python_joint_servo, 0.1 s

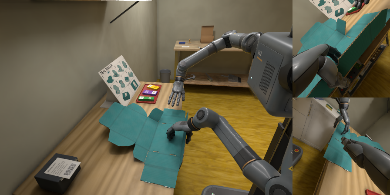R joints 27 86 -52 108 129 -45 -80, 446 -288 927, 3 13 -99, 18 97 14, 28, tips 58 103 74, 33 143 97, 6 153 102, -22 144 97. L joints 10 37 -62 121 -7 -65 54, 418 24 896, 6 -1 -100, -93 36 -6, 62, tips 17 -8 123, 27 -87 125, 6 -86 124, -16 -86 121. Torso joints 766. Base. Camera 417 685 1506, 22 -85 -49, -97 -22 -4
right.servo_j([0.476, 1.504, -0.905, 1.880, 2.258, -0.787, -1.391])
right.gripper.move(0.028)
right.move_thumb(0.058, 0.103, 0.074)
right.move_index(0.033, 0.143, 0.097)
right.move_middle(0.006, 0.153, 0.102)
right.move_ring(-0.022, 0.144, 0.097)
left.servo_j([0.169, 0.652, -1.082, 2.119, -0.126, -1.139, 0.951])
left.gripper.move(0.062)
left.move_thumb(0.017, -0.008, 0.123)
left.move_index(0.027, -0.087, 0.125)
left.move_middle(0.006, -0.086, 0.124)
left.move_ring(-0.016, -0.086, 0.121)
torso.move(0.766)
base.move(0.000, 0.000, 0.000)

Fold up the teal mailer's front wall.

right.servo_j([0.482, 1.496, -0.909, 1.872, 2.251, -0.792, -1.384])
right.move_index(0.034, 0.143, 0.096)
right.move_middle(0.006, 0.152, 0.101)
right.move_ring(-0.022, 0.143, 0.098)
left.servo_j([0.176, 0.646, -1.082, 2.093, -0.106, -1.140, 0.947])
left.gripper.move(0.064)
left.move_thumb(0.016, -0.008, 0.124)
left.move_index(0.027, -0.087, 0.126)
left.move_middle(0.006, -0.090, 0.126)
left.move_ring(-0.017, -0.087, 0.121)
